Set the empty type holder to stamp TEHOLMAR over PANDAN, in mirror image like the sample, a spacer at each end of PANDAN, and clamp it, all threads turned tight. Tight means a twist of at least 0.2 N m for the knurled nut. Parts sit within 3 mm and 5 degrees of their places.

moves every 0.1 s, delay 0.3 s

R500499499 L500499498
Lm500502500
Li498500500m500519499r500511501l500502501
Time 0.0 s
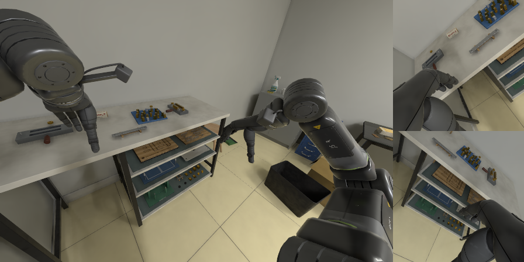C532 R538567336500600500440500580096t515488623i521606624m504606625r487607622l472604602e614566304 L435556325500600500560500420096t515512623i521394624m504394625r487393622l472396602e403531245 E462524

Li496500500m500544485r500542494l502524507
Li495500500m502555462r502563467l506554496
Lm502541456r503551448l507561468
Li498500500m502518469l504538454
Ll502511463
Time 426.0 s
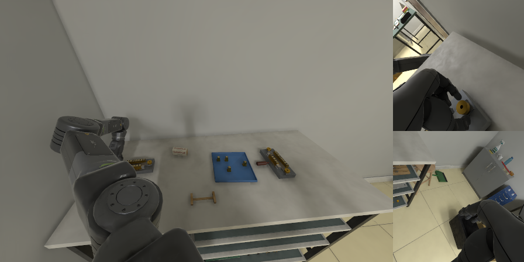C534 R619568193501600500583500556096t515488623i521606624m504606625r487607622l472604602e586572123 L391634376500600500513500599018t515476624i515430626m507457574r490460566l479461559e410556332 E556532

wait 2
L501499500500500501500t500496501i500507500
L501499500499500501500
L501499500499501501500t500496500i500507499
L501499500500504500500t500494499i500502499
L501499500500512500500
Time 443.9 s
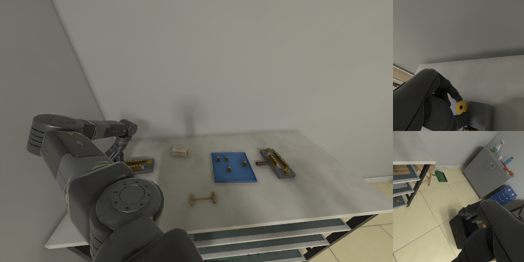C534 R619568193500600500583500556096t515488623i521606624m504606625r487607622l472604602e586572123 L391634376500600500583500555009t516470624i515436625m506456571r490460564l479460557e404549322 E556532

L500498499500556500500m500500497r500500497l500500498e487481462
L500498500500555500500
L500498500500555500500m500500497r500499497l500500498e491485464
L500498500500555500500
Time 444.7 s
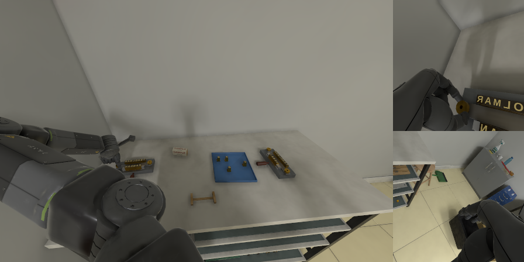C534 R619568193501600500583499556096t515488623i521606624m504606625r487607622l472604602e586572123 L391634376500600499560500420008t516469624i516436625m506456564r490459558l479460552e397534299 E556532

L499498500501536500500
L500498500500526500500
L500498500500518499500r500498499
hold
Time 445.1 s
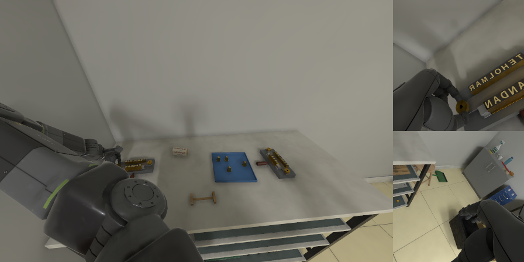C534 R619568193500600500583500556096t515488623i521606624m504606625r487607622l472604602e586572123 L391634376499600500503500400009t516469624i516436625m506455563r490459556l478458551e402526304 E556532

L500498500500503500500
hold
hold
L500497500500498500500t501492498i501508498
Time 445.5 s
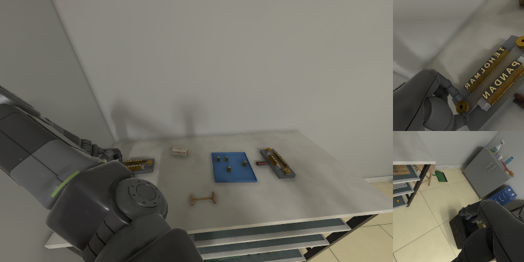C534 R619568193500600500583500556096t515488623i521606624m504606625r487607622l472604602e586572123 L391634376500600500487500401009t516469624i516436625m506455563r490457556l478458551e404526308 E556532

L500496500500495500500t500499500i500500501
L500495500500487500500t500501500i500499500
L501494500500479500500t500501500i500499500
L502495500500469500500t500502499i500498499
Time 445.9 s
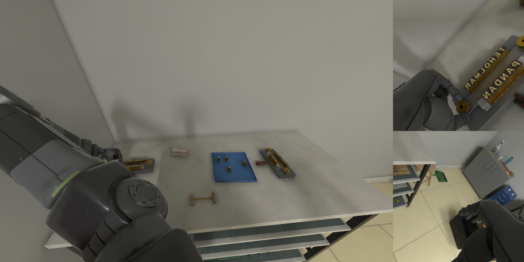C534 R619568193500600500583500556096t515488623i521606624m504606625r487607622l472604602e586572123 L391634376500600500489500401010t516470624i516435626m506455563r490457556l478458551e404525308 E556532

L502497500500461500500i500497500
L502499500500455500500t499504500i499498500m500501505r500502504l500502504e479529472
L501499500500451500500i499498500m500501506r500501504l500501503
L501499501500448501500m500500506r500502507l501502506
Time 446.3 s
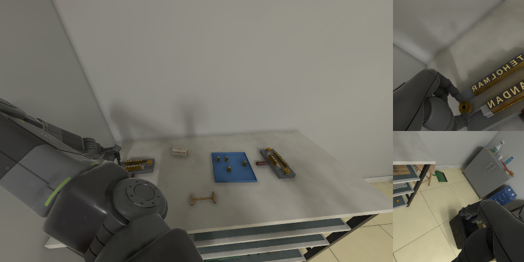C534 R619568193500600500583500556096t515488623i521606624m504606625r487607622l472604602e586572123 L391633376500600500527500404013t516472623i516433625m506455563r490457556l478458551e399528299 E556532

L501499501499446501500t500502501m500500503r500500504l501500503
L501500501499444501500m500500502r500500504l500500503e506516534
L500500500499443501500m500500502r500500502l500500502
L501500500499444501500m500500502r500500502e511520538
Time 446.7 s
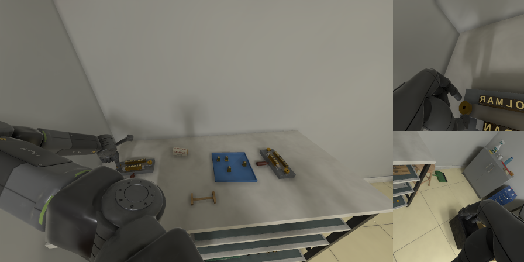C534 R619568193500600500583499556096t515488623i521606624m504606625r487607622l472604602e586572123 L391633376501600501582500443017t515475624i515431625m506456569r490459562l479460556e396537301 E556532

L501500500499444501500m500500502
L502500501499443501500m500500502r500501501l501500501e514522535
L501499501499443501500m500500502r500501501
L501499500500444500500m500500502
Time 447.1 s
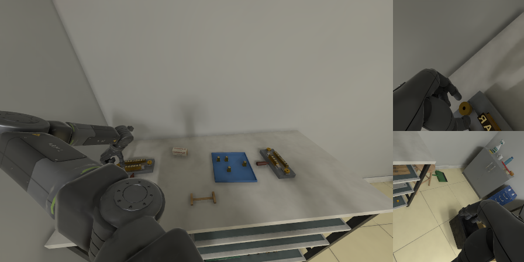C534 R619568193500600500583500556096t515488623i521606624m504606625r487607622l472604602e586572123 L391632376500600500596500526018t515476625i515431625m506456571r490459565l478460558e400544314 E556532

L501499500500445500500m500500502r500500501l500500501e515519526
L501500500500451500500
L501500500500458500500
L501502500500469501500
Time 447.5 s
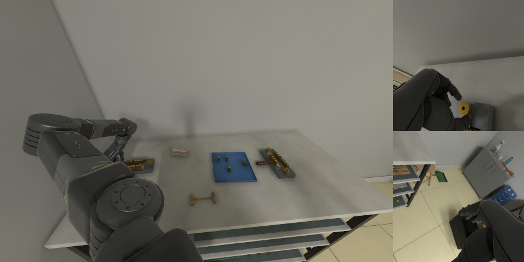C534 R619568193500600500583500556096t515488623i521606624m504606625r487607622l472604602e586572123 L391633376500600500559500581018t515476625i515431625m506456574r490460566l479460559e406551326 E556532

L501503500500479501500
L501502500500489500500
hold
L501499500500500500500
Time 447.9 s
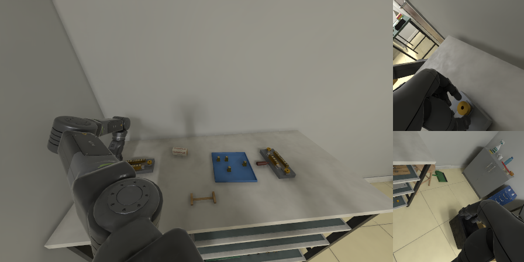C534 R619568193500600500583500556096t515488623i521606624m504606625r487607622l472604602e586572123 L391634376500600500516500599018t515476625i515431625m506456574r490460566l479460560e410556332 E556532

hold
hold
Lt500494500i500504500
hold
Lt500494500i500504500
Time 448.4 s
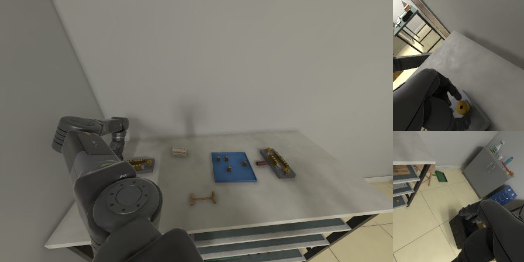C534 R619568193501600500583500556096t515488623i521606624m504606625r487607622l472604602e586572123 L391634376500600500513500599018t515476625i515431625m506456574r490460566l479460560e411556333 E556532

Lt500495500i500504500
Lt500500499i500504500
Lt500495498i500503499
Lt501489496i501509497m500500498r500500498l500500498
Lt501482495i502514495m500500497r500500497
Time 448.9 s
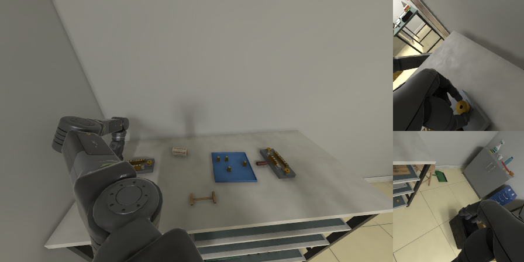C534 R619568193501600500583500556096t515488623i521606624m504606625r487607622l472604602e586572123 L391634376500600500513500599011t515471625i515435626m506456574r490460566l479460560e411556332 E556532

L501499500500501500500t501482495i502516495m500500497l501500497
L501498500500502500500m500500497r500500497
L501498499500508500500m500500497r500500497l501499498
L501498499500517500500m500500497r500500497l500500498e493497492
L501499499500530500500m500500497r500500497l500500498
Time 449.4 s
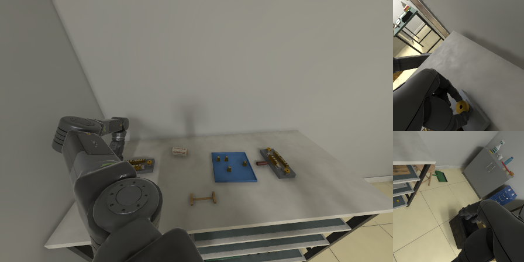C534 R619568193501600500583500556096t515488623i521606624m504606625r487607622l472604602e586572123 L391634376500600500514500599008t515469624i515436625m507456571r490460563l479460557e411556332 E556532

L501499499500543500500
L501498499500551500500m500500497r500499497l500499498e485483478
L501498499500555501500
L501499499500556501500m500500497r500499498l500499498e484481471
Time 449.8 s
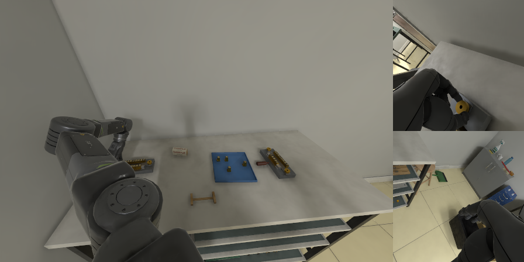C534 R619568193501600500583500556096t515488623i521606624m504606625r487607622l472604602e586572122 L391634376500600500549500587008t515469624i515436625m507456567r490460560l479460554e407553328 E556532

L501498499500556500500
L500498499500556500500m500499498r499499498l500499498e485480466
L500498499500556500500
L500499499500556500500e488482463
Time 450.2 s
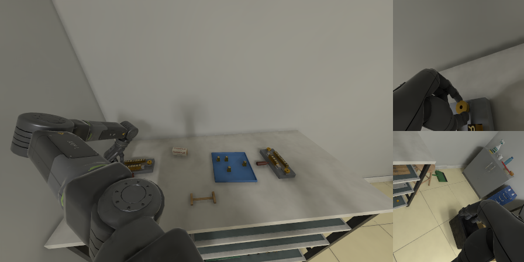C534 R619568193500600500583500556096t515488623i521606624m504606625r487607622l472604602e586572123 L391634376500600500595500530008t515469624i515436625m507456564r490459557l478459552e401546318 E556532

L500499499500556500500
L500499500500556500500e492486463
L500499500500556500500
L500499500500555500500
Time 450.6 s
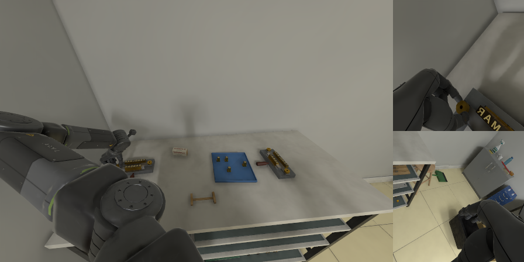C534 R619568193500600500583500556096t515488623i521606624m504606625r487607622l472604602e586572123 L391634376500600500590500456009t515469624i515436625m507455563r490458556l478458551e397538305 E556532

L499498500500552500500
L499498500501546500500
L499498500501539500500
L500498500500530499500
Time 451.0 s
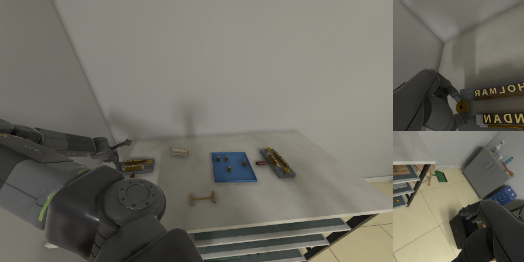C534 R619568193501600500583499556096t515488623i521606624m504606625r487607622l472604602e586572123 L392634376499600499529499404009t516469624i515436625m507455563r490458556l478458551e398530299 E556532

L500498500500522499500
L500498500500514500500
hold
hold
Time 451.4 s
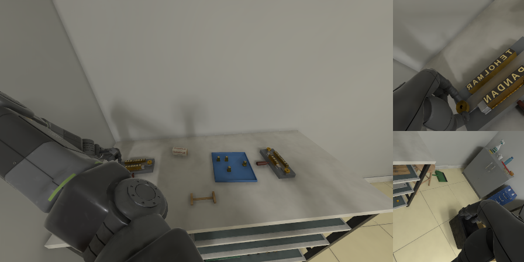C534 R619568193500600500583500556096t515488623i521606624m504606625r487607622l472604602e586572123 L391634376500600500493500400009t516469624i515436625m507455563r490458556l478458551e404525308 E556532

L500498500500500500500
hold
hold
L500498500500498500500t499487496i502512496r500499500
L500497500500496500500t500496499i501504499
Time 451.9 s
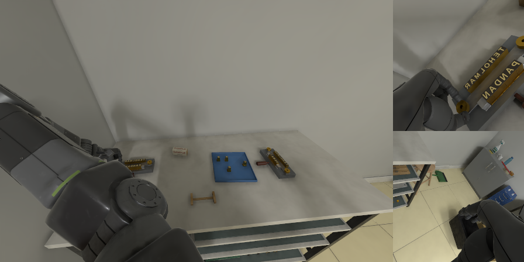C534 R619568193500600500583500556096t515488623i521606624m504606625r487607622l472604602e586572123 L391634376500600500487500401009t516469624i515436625m507455563r490458556l478458551e404525309 E556532

L500495500500488500500t500501500i500499500r500501500
L501494501500479500500t500501500i500499500r500501500
L501495501500469500500t500502500i500498500
L502497500500462500500t500502500i500497500e479520466
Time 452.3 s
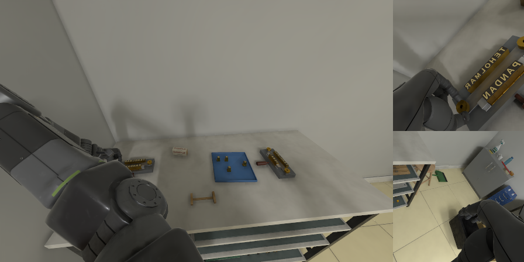C534 R619568193500600500583500556096t515488623i521606624m504606625r487607622l472604602e586572123 L391634376500600500490500400010t516470625i515435625m507455563r490457556l478458551e404525308 E556532

L502498499500456500500t500504500i500496500e477530469
L502499499500452501500t500504500i500498500m500501505r500501504l500501501
L501499501500448501500m500500506r500501503l501502505
L501500502499445501500m500500506r500501507l500502504
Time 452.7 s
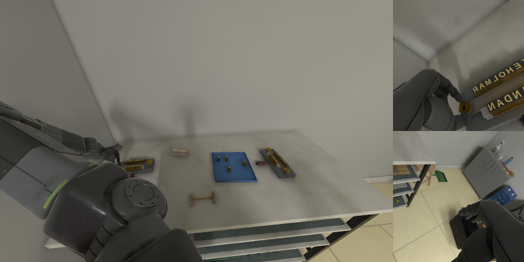C534 R619568193500600500583500556096t515488623i521606624m504606625r487607622l472604602e586572123 L391633376501600500534500406013t516472625i515433625m507455563r490459556l478458551e397531297 E556532

L501500501499444501500t500501500m499500506l501502504e507514535
L501500500499443501500m499501504r500500503l501501505
L501500500499443501500t499501500m500501504r500500502l501500504e511519538
L501500500499443501500m500500502r500500502
